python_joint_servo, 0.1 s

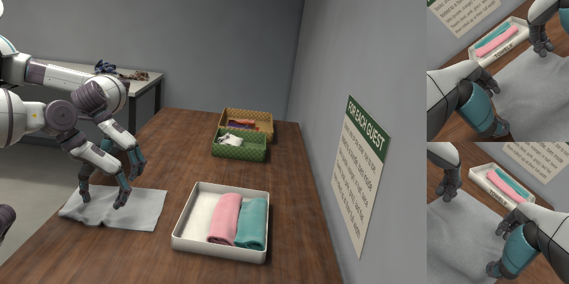R joints 138 65 -106 112 68 -58 47, 764 -302 867, -3 -1 -100, 99 13 -3, 64, tips 21 16 153, 30 100 154, 6 100 154. L joints 114 19 -78 104 46 -93 76, 747 -124 867, -1 0 -100, -100 6 1, 65, tips 22 -16 153, 30 -100 154, 6 -101 154. Torso joints 291. Base. Camera 1151 -1237 1402, -10 94 -33, 99 14 9
right.servo_j([2.409, 1.126, -1.850, 1.947, 1.190, -1.004, 0.821])
right.gripper.move(0.064)
right.move_thumb(0.021, 0.016, 0.153)
right.move_index(0.030, 0.100, 0.154)
right.move_middle(0.006, 0.100, 0.154)
left.servo_j([1.991, 0.329, -1.359, 1.822, 0.798, -1.620, 1.329])
left.gripper.move(0.065)
left.move_thumb(0.022, -0.016, 0.153)
left.move_index(0.030, -0.100, 0.154)
left.move_middle(0.006, -0.101, 0.154)
torso.move(0.291)
base.move(0.000, 0.000, 0.000)

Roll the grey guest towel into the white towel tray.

right.servo_j([2.392, 1.060, -1.843, 1.833, 1.226, -0.956, 0.756])
right.move_thumb(0.022, 0.016, 0.153)
left.servo_j([2.008, 0.301, -1.358, 1.700, 0.801, -1.604, 1.314])
left.gripper.move(0.064)
left.move_index(0.030, -0.101, 0.154)
left.move_middle(0.006, -0.102, 0.154)
